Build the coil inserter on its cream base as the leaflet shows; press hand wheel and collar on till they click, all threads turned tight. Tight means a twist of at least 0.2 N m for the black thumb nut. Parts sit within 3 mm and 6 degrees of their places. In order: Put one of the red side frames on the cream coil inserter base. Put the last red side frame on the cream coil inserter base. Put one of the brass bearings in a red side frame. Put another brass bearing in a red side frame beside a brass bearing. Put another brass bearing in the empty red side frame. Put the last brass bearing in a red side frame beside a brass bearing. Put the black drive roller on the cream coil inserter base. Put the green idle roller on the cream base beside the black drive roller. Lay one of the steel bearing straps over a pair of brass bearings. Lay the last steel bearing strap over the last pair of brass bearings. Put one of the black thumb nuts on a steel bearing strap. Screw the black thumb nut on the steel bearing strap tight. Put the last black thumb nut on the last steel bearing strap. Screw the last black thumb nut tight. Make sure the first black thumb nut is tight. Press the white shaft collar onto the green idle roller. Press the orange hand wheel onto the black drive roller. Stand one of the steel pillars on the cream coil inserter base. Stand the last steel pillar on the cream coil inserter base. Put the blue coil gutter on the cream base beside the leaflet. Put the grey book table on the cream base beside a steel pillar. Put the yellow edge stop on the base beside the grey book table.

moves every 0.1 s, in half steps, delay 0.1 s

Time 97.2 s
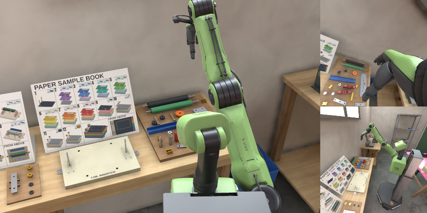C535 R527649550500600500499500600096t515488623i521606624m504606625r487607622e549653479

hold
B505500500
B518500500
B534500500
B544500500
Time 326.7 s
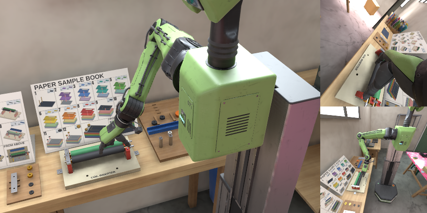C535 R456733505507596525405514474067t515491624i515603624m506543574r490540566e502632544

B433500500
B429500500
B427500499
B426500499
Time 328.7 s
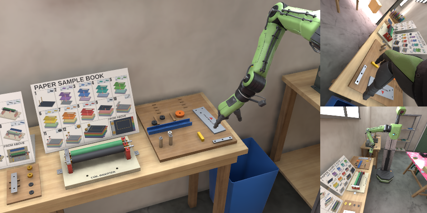C535 R569733543507597525404514474067t515491624i515603624m506543574r490540566e618632583

hold
hold
hold
hold
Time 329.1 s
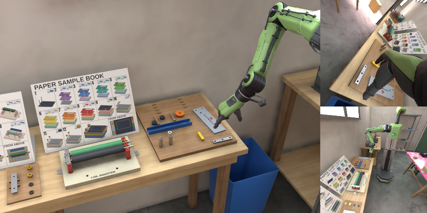C535 R569733543507596525404514474067t515491624i515603624m506543574r490540566e619632583

R494516505496498506500t501498500i501501500
R486536507494496510500
R485556505492494515500t500499500
R488566497492494515500
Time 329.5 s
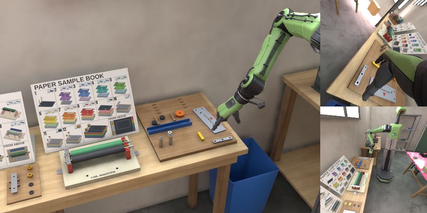C535 R567738544503597523404509472069t515489623i516604624m506543574r490540566e626638582

R493572490494496514500
R495566489498498510500
R496554491499500507500
R497538495
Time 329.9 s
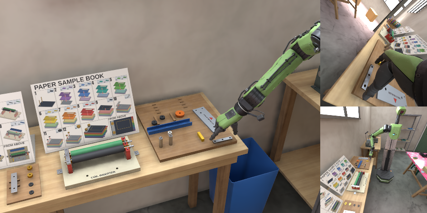C535 R566752542493598519405500470069t515489623i516604624m506543574r490540566e643659572

R499520498
hold
R501502502
hold
Rt502500500
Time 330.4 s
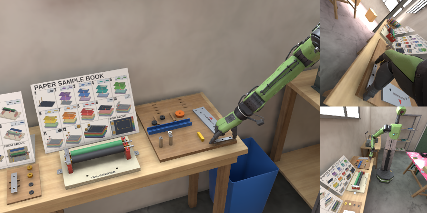C535 R566755542492598519405498470069t514489623i516604624m506543574r490540566e646665568

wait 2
Rt502500500
Rt503500500
Rt502502501i499498501
Rt501509501i499491501
Ri500493501
Ri500498500
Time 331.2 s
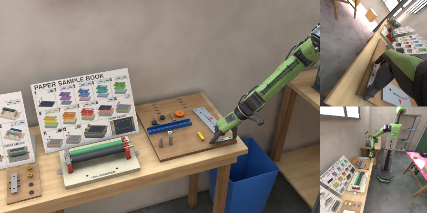C535 R566755542492598519405499470066t514490624i515601625m506543574r490540566e646665568

Rt501504501i501503499
R496504502500500500500t501509502i500498500m500500499r500500499
Rt501513503i500494502m500500497r500500497
hold
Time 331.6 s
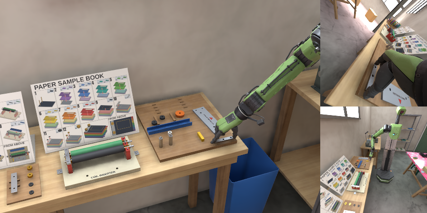C535 R566755542492598519405498470063t514492623i515597626m506543574r490540565e646665568

Rm500500497r500500497
R499504503i501495501m500500497r500500497
Rm500500497
Rm500500497r500500497
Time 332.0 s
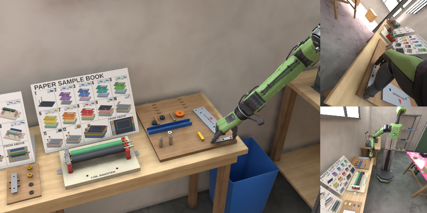C535 R566755542492598519405498470063t514492624i514597626m506543570r490541562e646665568

R499500503
R499496503m500500497r500501497
R495482507501500497500
R491464513503502496500i500495501m500500497
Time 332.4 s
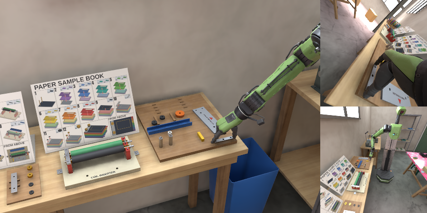C535 R566755542493598519405499470061t515494624i515596626m506543566r490541558e645665568

R488442521505508493500t500508501i500492502m500501498r500501499
R483420524510516493500
R470410525513526496500t500506501m500501499r499501499
R459412526514538502500
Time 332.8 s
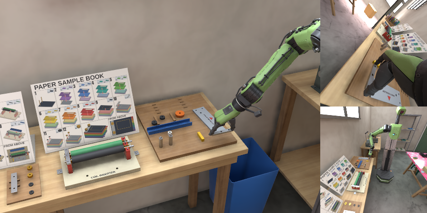C535 R563744546498597523403503475059t515497625i515598626m506544563r490542556e636652577

R453424531514548511500
R452440539512554516500t500509501
R457458545508556521500
R463474547505556520500
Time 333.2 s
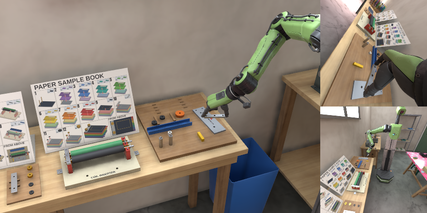C535 R554728553501595532400499507060t515495625i515596626m506545563r489543556e623641581

R469486542502556517500
R473492535499556516500
R478496524495556513500
R485502514494556510500
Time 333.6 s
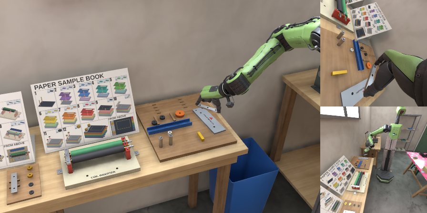C535 R548725562502594533412486546060t515496625i515597626m506545563r489543556e625653576

R491508500490556507500
R494510487489556505500
R495512476487554502500
R495512462487548500500
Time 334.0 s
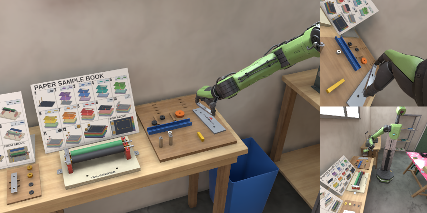C535 R546727562509597524438486577060t515496625i515597626m506545563r489543556e622669565

R495512458486540498500
R495508458488532497500
R497504470492520497500
R499500485
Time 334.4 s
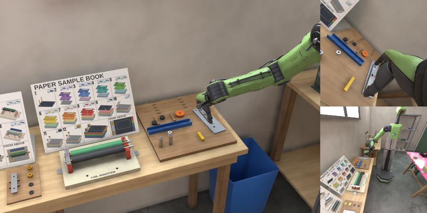C535 R545729553515598511464495593060t515496625i515597626m506545563r489543556e616680553

hold
R500500500500500500500
hold
R500500500
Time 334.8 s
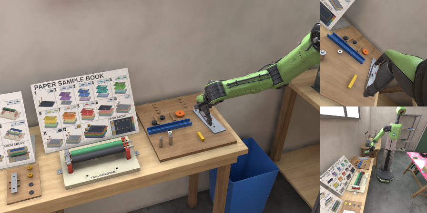C535 R545729551516598509468497595060t515496625i515597626m506545563r489543556e615681551

B503500500
B511500500
B522500500
B533500500
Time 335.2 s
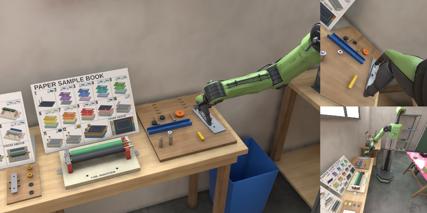C535 R544729551516598509468497595060t515496625i515597626m506545563r489543556e613681551

B543500500
B552500500
B559500500
B565500500
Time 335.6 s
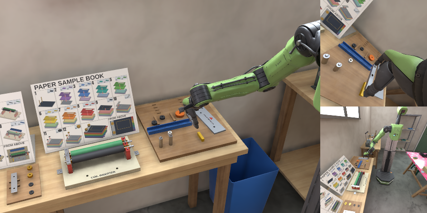C535 R528729546516598509468497595060t515496625i515597626m506545563r489543556e598681546

B569500499
B571500499
B570500499
B568500500
